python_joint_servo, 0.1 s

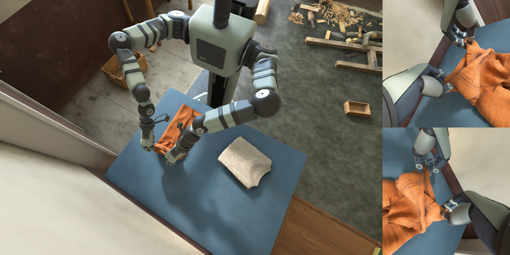R joints 108 22 64 91 43 15 -44, 597 -48 922, 7 2 -100, 92 37 7, 0, tips 12 41 101, 19 50 105, 4 50 105, -11 44 102. L joints 114 22 53 94 34 10 -40, 596 69 921, 6 -3 -100, -92 38 -7, 0, tips 14 -38 102, 18 -50 106, 3 -47 104, -10 -43 102. Torso joints 709. Base. Camera 690 267 1748, -30 -23 -93, -51 86 -5
right.servo_j([1.881, 0.387, 1.124, 1.587, 0.752, 0.253, -0.769])
right.gripper.move(0.000)
right.move_thumb(0.012, 0.041, 0.101)
right.move_index(0.019, 0.050, 0.105)
right.move_middle(0.004, 0.050, 0.105)
right.move_ring(-0.011, 0.044, 0.102)
left.servo_j([1.995, 0.391, 0.924, 1.634, 0.596, 0.180, -0.707])
left.gripper.move(0.000)
left.move_thumb(0.014, -0.038, 0.102)
left.move_index(0.018, -0.050, 0.106)
left.move_middle(0.003, -0.047, 0.104)
left.move_ring(-0.010, -0.043, 0.102)
torso.move(0.709)
base.move(0.000, 0.000, 0.000)

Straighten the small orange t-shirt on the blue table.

right.servo_j([1.929, 0.425, 1.139, 1.692, 0.789, 0.277, -0.711])
right.move_thumb(0.018, 0.068, 0.083)
right.move_index(0.016, 0.027, 0.094)
right.move_middle(0.004, 0.038, 0.100)
right.move_ring(-0.011, 0.043, 0.102)
left.servo_j([2.053, 0.425, 0.936, 1.739, 0.632, 0.212, -0.661])
left.move_thumb(0.018, -0.069, 0.082)
left.move_index(0.016, -0.026, 0.094)
left.move_middle(0.004, -0.037, 0.099)
